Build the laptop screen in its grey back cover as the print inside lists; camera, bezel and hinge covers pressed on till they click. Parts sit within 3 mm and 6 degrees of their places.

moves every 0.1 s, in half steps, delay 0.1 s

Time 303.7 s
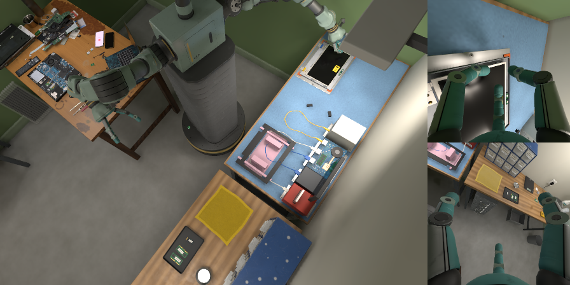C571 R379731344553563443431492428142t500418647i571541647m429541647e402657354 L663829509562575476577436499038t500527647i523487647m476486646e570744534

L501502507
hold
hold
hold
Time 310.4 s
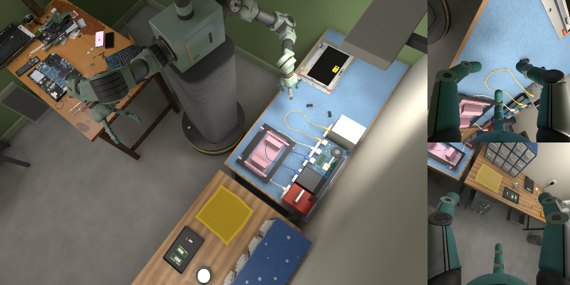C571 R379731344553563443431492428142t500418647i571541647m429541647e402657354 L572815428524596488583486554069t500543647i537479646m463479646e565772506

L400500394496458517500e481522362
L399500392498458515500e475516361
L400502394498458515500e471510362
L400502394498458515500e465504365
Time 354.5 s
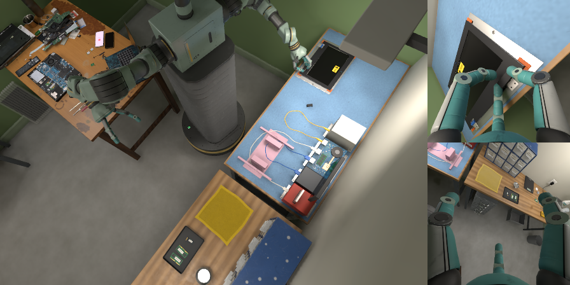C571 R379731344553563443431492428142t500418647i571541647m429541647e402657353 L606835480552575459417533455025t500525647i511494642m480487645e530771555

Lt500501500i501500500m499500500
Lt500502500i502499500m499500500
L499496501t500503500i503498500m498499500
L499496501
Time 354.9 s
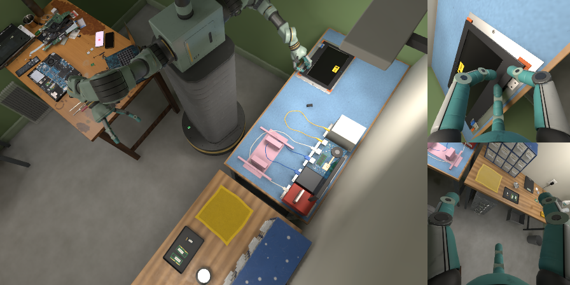C571 R379731344553563443431492428142t500418647i571541647m429541647e402657354 L606835480552575459417533455028t500526647i512494642m479486645e530771556

hold
Lt500502500
Lt500501500m502502499
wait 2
Lm501501500
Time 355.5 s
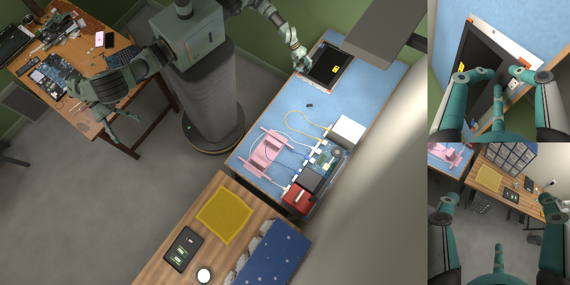C571 R379731344553563443431492428142t500418647i571541647m429541647e402657354 L606835480552575459417533455031t500529646i514492642m479486644e530771556

Lt500504501i507496502m497498501
L501496501t500504500i510494503m495497501
L501492501i511494504m494497502
L499486501t500503500i508495503
L496480504501500501500m497499501
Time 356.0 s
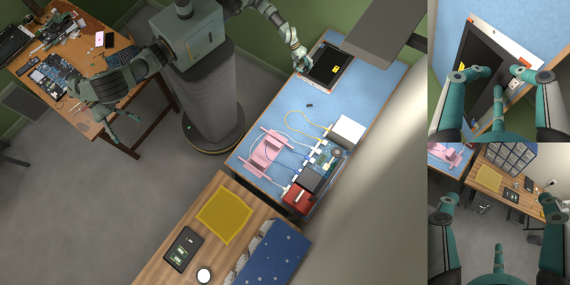C571 R379731344553563443431492428142t500418647i571541647m429541647e402657354 L606834481552575459417533455042t500531646i523487645m475485645e531771556

L485476510505500506500i503498501
L475476517508500509500
L469482522511498512500
L469488522511498512500t500499500
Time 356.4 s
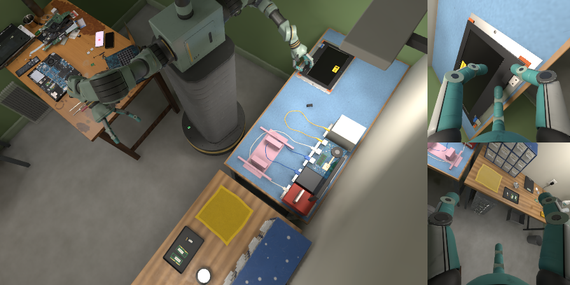C571 R379731344553563443431492428142t500418647i571541647m429541647e402657354 L604832482550577461416532456048t500533647i527484647m472484646e532767558

L475494520509498510500
L481498514505500509500
hold
L493498504503500503500
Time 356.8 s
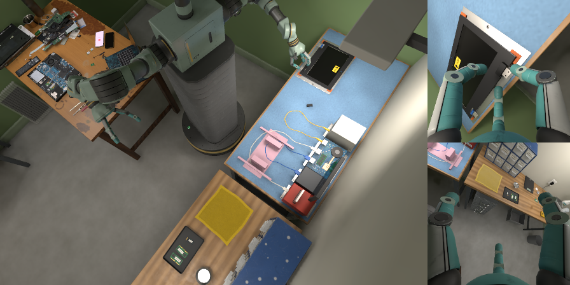C571 R379731344553563443431492428142t500418647i571541647m429541647e402657354 L601831485546581464415529456048t500532647i528484647m472484646e532765560

hold
hold
L499498501
hold
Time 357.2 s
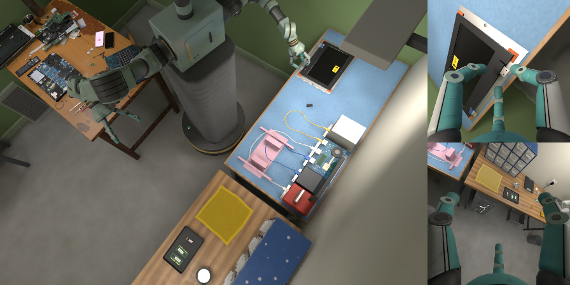C571 R379731344553563443431492428142t500418647i571541647m429541647e402657354 L600831485545582465415529457048t500532647i528484647m472484646e532764560

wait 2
L501498499501500504500t500492500i493504500m506504500
L504500496505500509500t500488500i490506500m510506500
L510500491509500513500t500488500i489506500m510506500
L513504491513500518500t500488500i489506500m510506500
L516504488514500519500t500498499i497502499m502502499
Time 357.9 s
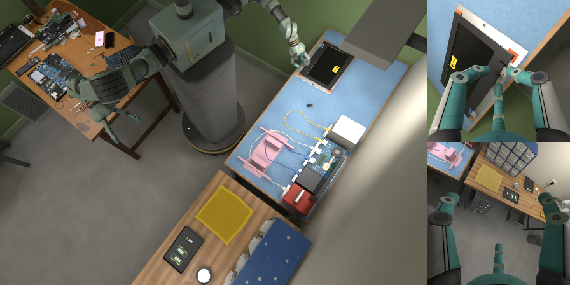C571 R379731344553563443431492428142t500418647i571541647m429541647e402657354 L600831485543584467414527457029t500522647i520489647m480488647e536763559

L515504490516500521500t500494498i493504497m507504497
L516504488516500521500t500499500i499501500m502501500
L516502491516500521500t500496499i496503498m504502499
L516504491516500521500t500495498i493504497m506503498
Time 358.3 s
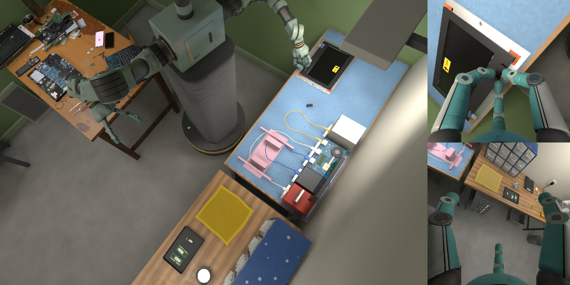C571 R379731344553563443431492428142t500418647i571541647m429541647e402657354 L603833483534590473411521459014t500515645i513493645m486492645e545759555

L516504491516500521500t500501501i501499501m499499501
L513504491513500518500t500499500i499501500m501501500
L510504494512500513500t500502502i503498503m499499502
L506506497t500499500i499501500m501501500
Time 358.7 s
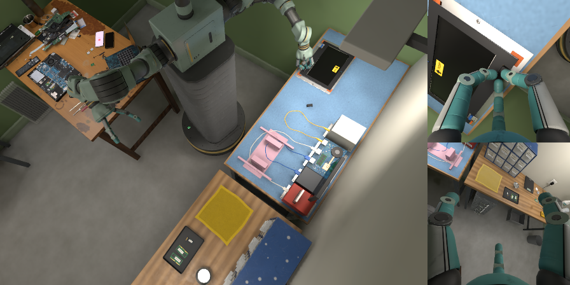C571 R379731344553563443431492428142t500418647i571541647m429541647e402657354 L605834481524595481409515461011t500514646i511494645m488493645e554757548

L501510499t500501501i501499501m500500501
L499514501
L497514500
L499520501
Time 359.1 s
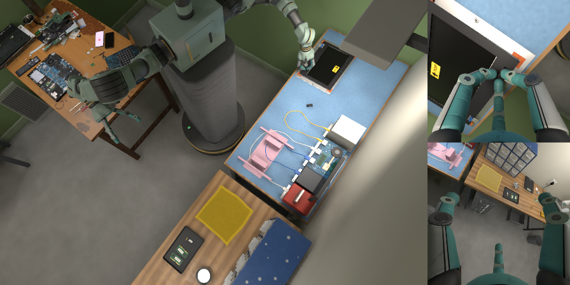C571 R379731344553563443431492428142t500418647i571541647m429541647e402657354 L606835481521597484409513461010t500513646i511493646m489493646e555757546

L499526501m499500501
L501530501
L501532501t500503502
L503534503t500504503m497501502
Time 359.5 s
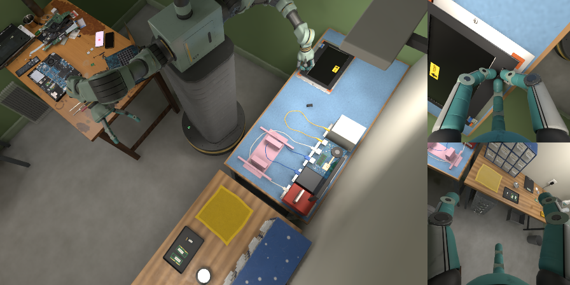C571 R378731344553563443431492428142t500418647i571541647m429541647e402657353 L605836481521596484409513461009t500512645i512493646m490492645e555758545

L503536503t500505503m496501502
L503538503m495501503
Lt500506504
Lt500505503i499500500m496501502
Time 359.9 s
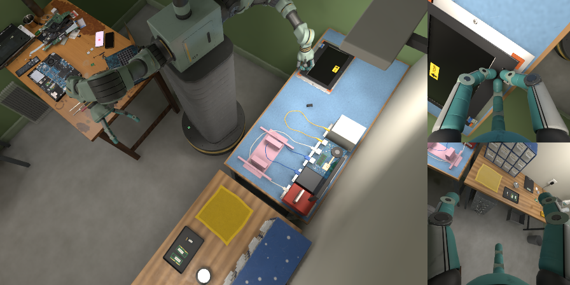C571 R378731344553562443431492428142t500418647i571541647m429541647e402657353 L605836480521596484409513461009t500511645i512493646m490492645e555759545

Lt500500501i495503498m501503500
Lt500497499i491505495m506506497
Lt500496498i490506494m507507496
Lt500498500i493504496
hold
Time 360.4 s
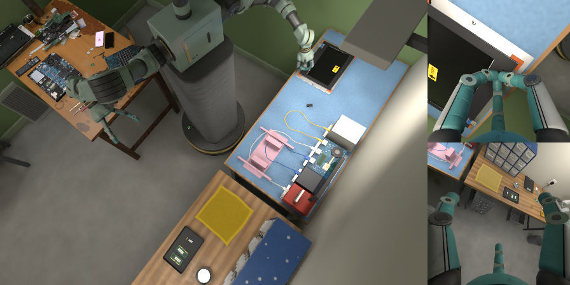C571 R378731344553562443431492428142t500418647i571541647m429541647e402657354 L605837480520596483409513461000t500507641i507496644m495495642e555760544

L504526507i494503497m502504499
L503520506500500500500t500502503i497501499m499502501
L500510503t500509505i504497501m492498503
L497496503497500497500t500512505i509494502m488495504
L494480505493500493500t500514506i509494502m487495505
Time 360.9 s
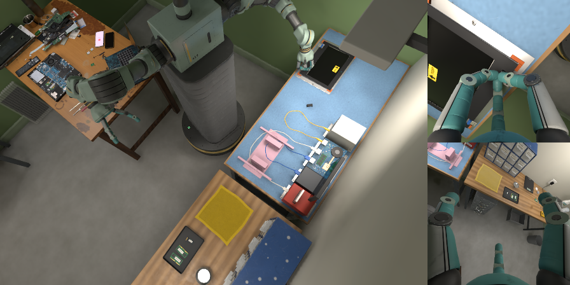C571 R378731344553563443431492428142t500418647i571541647m429541647e402657354 L605837480520596483409513461000t500507641i508496644m495495642e555759544

L485470510487500485500t500518506i509495502m483493505
L478462517483500478500t500517505i505497501m485493504
L470456524476500470500t500517503i505497501m487494502
L469452525475500466500t500504500i504498500m497498500
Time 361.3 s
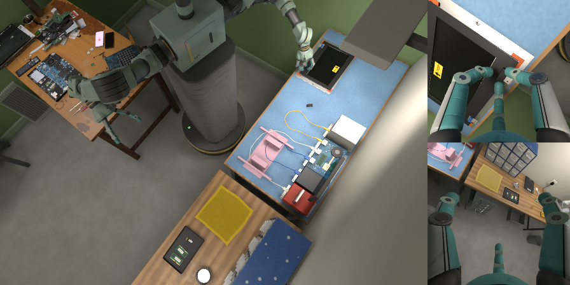C571 R380731344553563443431492428142t500418647i571541647m429541647e402657354 L605834481525594479409516461029t500524647i518490647m480489647e553756550

L472458525475500469500t500501499i505497500m499499499
L477466523480500472500t500499499i505497500m499499499
L486476518484498479500t500502500i505497500m498498500
Lt500502500
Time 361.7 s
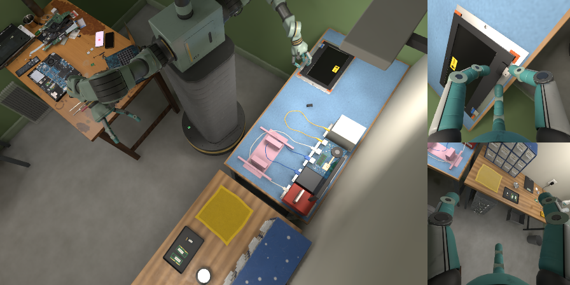C571 R379731344553563443431492428142t500418647i571541647m429541647e402657354 L601828484540586468413525458040t500529647i523487647m476486647e541756559

L495492507495500491500
hold
L497496503499500499500
hold
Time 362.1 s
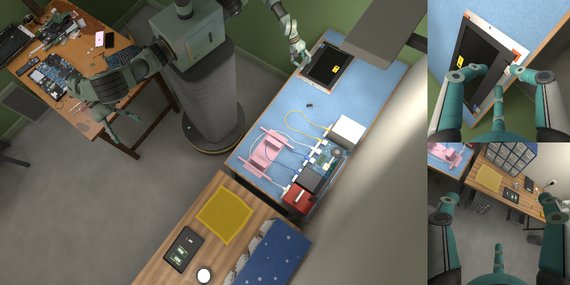C571 R379731344553563443431492428142t500418647i571541647m429541647e402657354 L600826485545582465414528457045t500531647i527485647m474485647e535759562

hold
hold
L499486493500504500500i501499500m499499500
L500474482499508499500
L500462457497518497500
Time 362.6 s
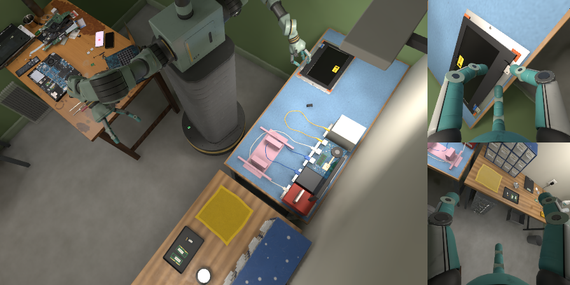C571 R379731344553563443431492428142t500418647i571541647m429541647e402657354 L600826485545582464414528457045t500531647i527485647m474485647e535758562

L498460435495526497500
L498464411493536498500
L499470397492542497500
L501478387492546497500
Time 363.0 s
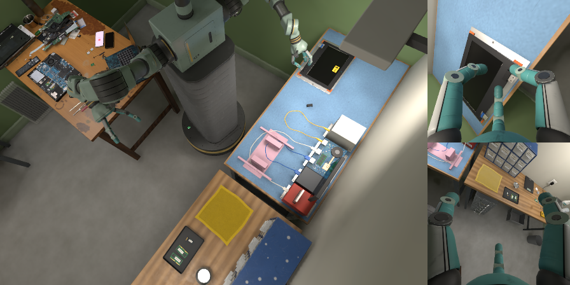C571 R379731344553563443431492428142t500418647i571541647m429541647e402657354 L600821477542581458411529466047t500531647i528484647m473484647e541755560

L501482384490546498500
L501488384490548498500
L501492384490548498500
L501498381492548497500
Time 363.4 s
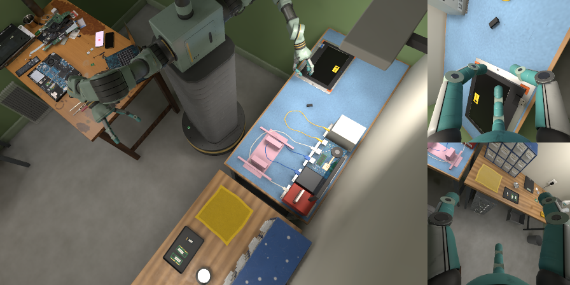C571 R379731344553563443431492428142t500418647i571541647m429541647e402657354 L600818459531578446405528486047t500531647i528484647m473484647e553752552

L500502380492548497500
L500510377492548494500
L500516377492548494500
L500524382492544494500
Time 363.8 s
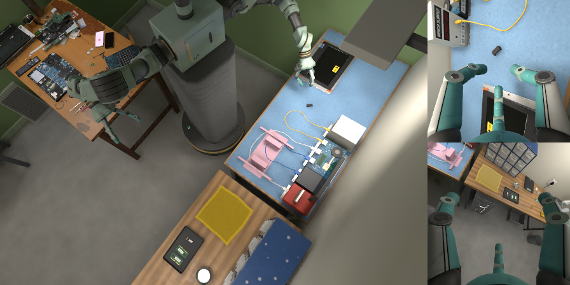C571 R379731344553563443431492428142t500418647i571541647m429541647e402657354 L600819441518575437405530509047t500531647i528484647m473484647e561756540

L499530397492538494500
L497534422495528494500
L497534446496520496500
L497530470
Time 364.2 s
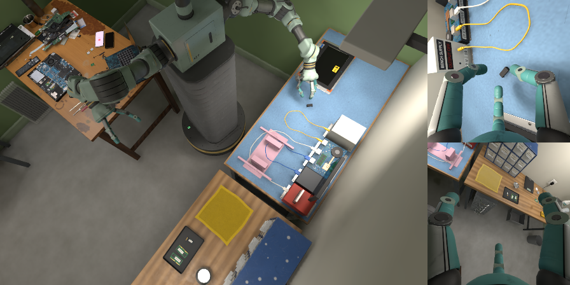C571 R379731344553563443431492428142t500418647i571541647m429541647e402657354 L600823425506572431410533527047t500531647i528484647m473484647e563766526

L498520486
L499512496
hold
hold
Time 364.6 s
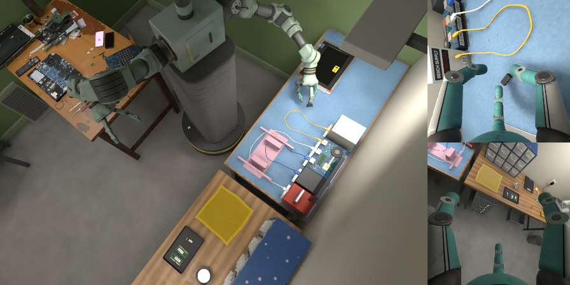C571 R379731344553563443431492428142t500418647i571541647m429541647e401657354 L600827421504572430411534531047t500531647i528484647m473484647e562770521

hold
L499498501
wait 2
L504504499
L512514495
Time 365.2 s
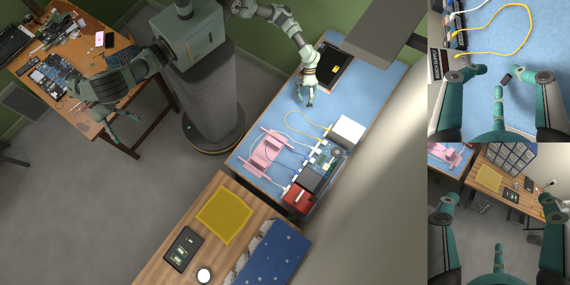C571 R379731344553563443431492428142t500418647i571541647m429541647e402657354 L600828421504572431411534531047t500531647i528484647m473484647e562770521

L520526490
L526534487499502499500
L526536487
L523534490
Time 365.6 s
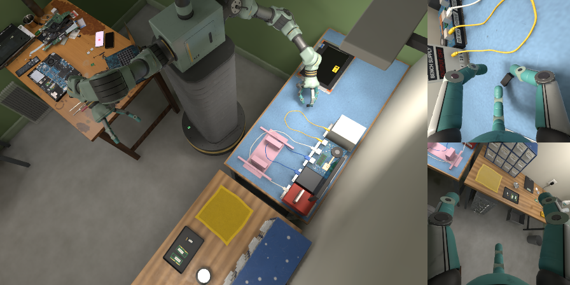C571 R379731344553563443431492428142t500418647i571541647m429541647e402657354 L603832419504572430411535531047t500531647i528484647m473484647e562772517

L515528492
L509520495
L504514499
L501508501
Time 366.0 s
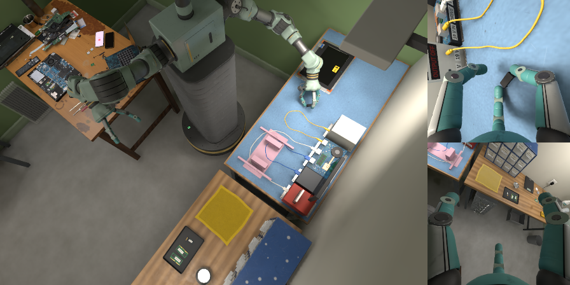C571 R379731344553563443431492428142t500418647i571541647m429541647e402657354 L606836418503571430412535531047t500531647i528484647m473484647e561775512

hold
hold
L499500501
Lt500494500i495503500m505503500
hold
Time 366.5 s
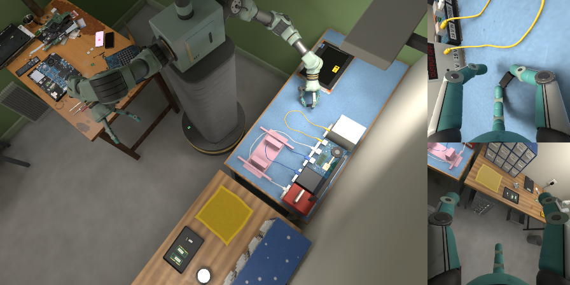C571 R379731344553563443431492428142t500418647i571541647m429541647e401657354 L606837418504571430412535531047t500531647i528484647m473484647e561776512

Lt500494500i495503500m505503500
Lt500498499i498501499m502502499
Lt500495498i495503498m506504497
Lt500492497i491505496m510507496
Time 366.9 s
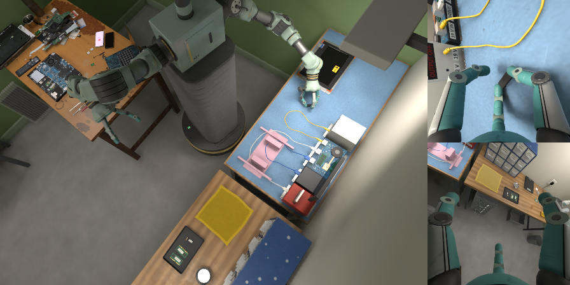C571 R379731344553563443431492428142t500418647i571541647m429541647e402657354 L606838418504571430412535531036t500526647i523487647m477486647e561776511

Lt500491497i490506496m511507495
Lm509508496
Lt500491497m508510496
hold
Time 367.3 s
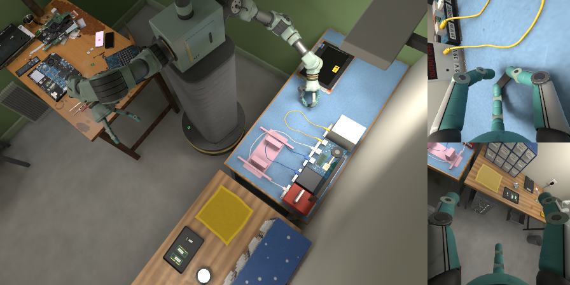C571 R379731344553563443431492428142t500418647i571541647m429541647e402657354 L606838418504571430412535531026t500524646i513492643m481485646e561776511

Lm507511496
hold
Lt500493498i501499501m505511497
Li502499501m504511497
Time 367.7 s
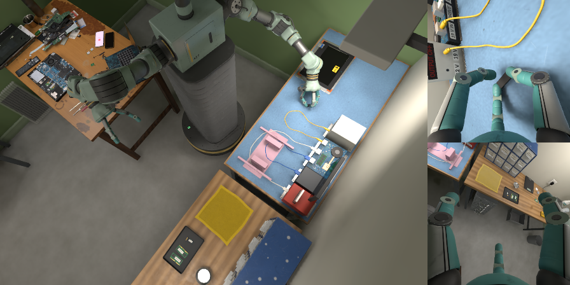C571 R379731344553563443431492428142t500418647i571541647m429541647e402657354 L606838418504571430412535531025t500523646i512493642m481485646e561776511

Lt500494497m504510497
L499494501t500495498i503498501m503508498
L499492501i504498501m502507498
L499486501t500493498i501499501m504508498
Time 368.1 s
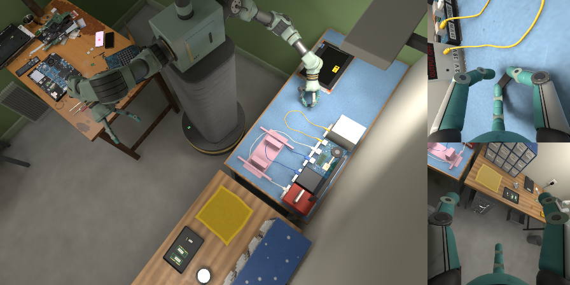C571 R379731344553563443431492428142t500418647i571541647m429541647e402657354 L606837418504571430412535531028t500525647i514492643m479487646e561776511

L499478501t500491497i497502499m508510496
L499470501m510510495
L499460501
L499456501t500493497i499500500m508509496
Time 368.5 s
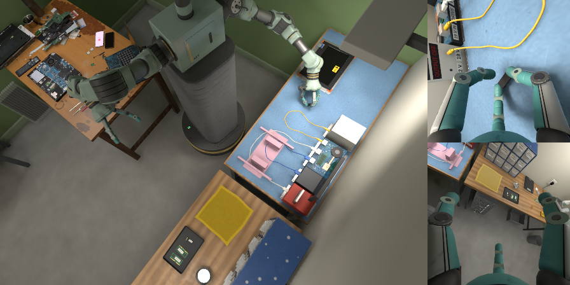C571 R379731344553563443431492428142t500418647i571541647m429541647e402657354 L606835418504571430412535531026t500524646i513493643m478487647e561775512

L499454501i502499501m506509497
L499460501t500494498i503498501m505508497
L499468501t500495498i503498501m504508498
hold
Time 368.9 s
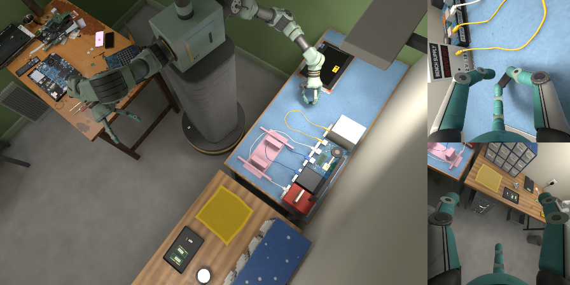C571 R379731344553563443431492428142t500418647i571541647m429541647e402657354 L606829418504572430412535531028t500524646i514492644m479486647e563772515

L499488501t500494498i500501500m506509497
Lt500492497i498501499m508509496
Li497502499m509510495
hold
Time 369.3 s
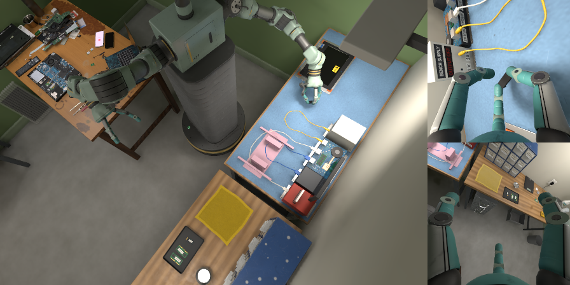C571 R379731344553563443431492428142t500418647i571541647m429541647e402657354 L606827418504571430412535531028t500524646i514492643m478487647e564771515

Lm508509496
hold
Li501499500m507509496
Lt500493498i502499501m506508497
L501492507500498500500t500494498
L503482519500496500500i502499501
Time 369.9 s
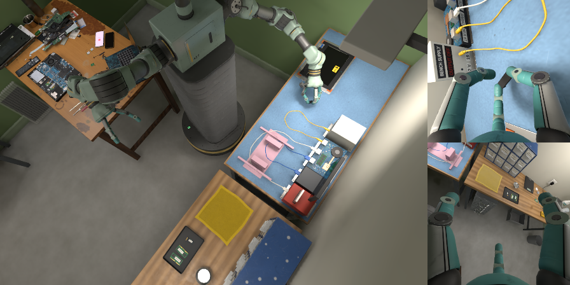C571 R379731344553563443431492428142t500418647i571541647m429541647e402657354 L606827418504571430412535531027t500524647i514492643m478487647e564771515

L509472540501492501500m505508497
L515468567501486501500
L522470593501482501500e496460576
L527472615501476501500
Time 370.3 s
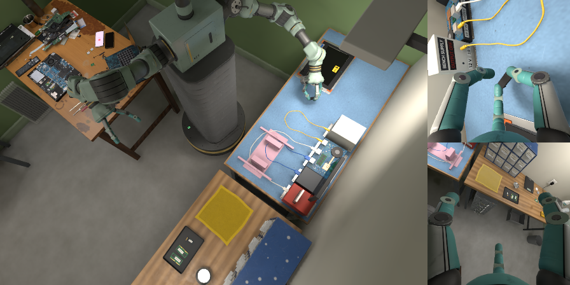C571 R379731344553563443431492428142t500418647i571541647m429541647e401657354 L607824424506572431410534528028t500524647i515492644m478487647e564768520

L532476629500474500500m506508497
L533480636500472500500
L535484638500470500500
L535486638500470500500
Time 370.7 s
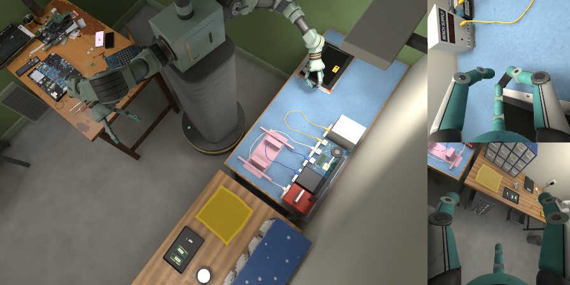C571 R379731344553563443431492428142t500418647i571541647m429541647e401657354 L612821442515572432407534515028t500524647i515492644m478487647e563759534

L535490638500470500500
L535492638500470500500
L533494639501470499500e481432560
L534496641501470499500e476446554
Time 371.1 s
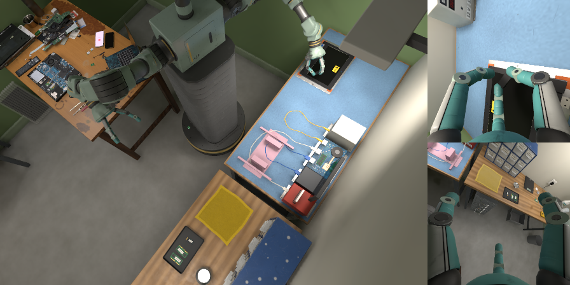C571 R379731344553563443431492428142t500418647i571541647m429541647e402657354 L619820466527572436406534499028t500524647i515492644m478487647e560745549

L533498639503470497500e466466552
L534502641503468500500e459486547
L534504641503468500500e449504545
L534506641503468500500
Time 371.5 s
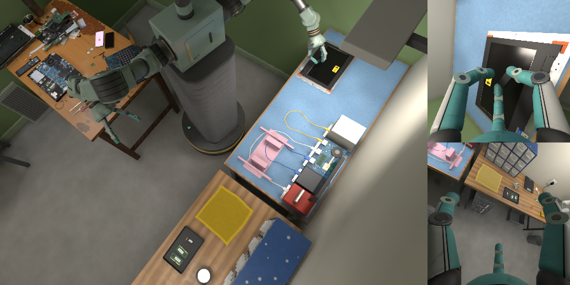C571 R379731344553563443431492428142t500418647i571541647m429541647e402657354 L624820484535573441407534486028t500524647i515492644m478487647e556741555

L534506641501470499500
L534510641501470499500
L534514641501470499500
L533520639503470500500
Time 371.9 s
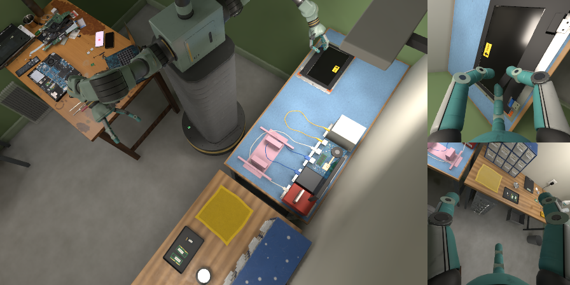C571 R379731344553563443431492428142t500418647i571541647m429541647e402657354 L630821505544573448410534472028t500524647i515492644m478487647e548744560

L531524631503470500500
L529528616501474501500
L523530595500478500500
L517534570500484500500
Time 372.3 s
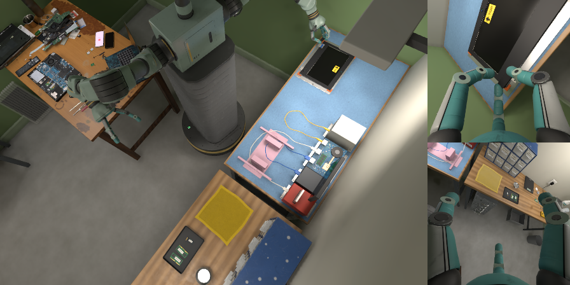C571 R379731344553563443431492428142t500418647i571541647m429541647e402657353 L635825524551574456415534460028t500524647i515492644m478487647e543750562

L509530546
L504524526500494500500
L501514513
hold
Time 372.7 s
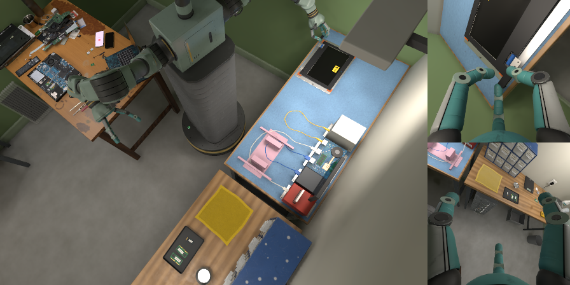C571 R379731344553563443431492428142t500418647i571541647m429541647e402657353 L637830532553574458417534455028t500524647i515492644m478487647e542756559

L500502503
hold
hold
hold
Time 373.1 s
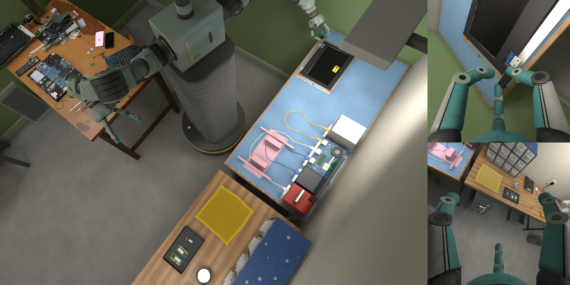C571 R379731344553563443431492428142t500418647i571541647m429541647e402657353 L637831532553574458418534454028t500524647i515492644m478487647e542757558

L497496500
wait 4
L497496494
L498498489
L498498480501500499500
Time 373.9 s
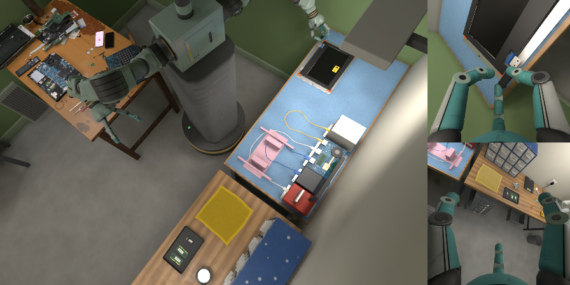C571 R379731344553563443431492428142t500418647i571541647m429541647e402657353 L637831532553574458418534455028t500524647i515492644m478487647e542757558

L499500472
L501500462
L500502457
L501502459
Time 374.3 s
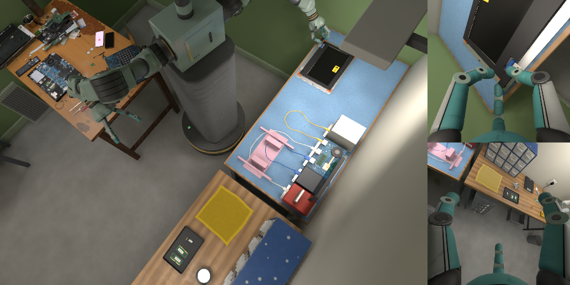C571 R379731344553563443431492428142t500418647i571541647m429541647e402657353 L637831528554574459418535455028t500524647i515492644m478487647e543756558

L501504465
L501504475
L498506483
L499506490
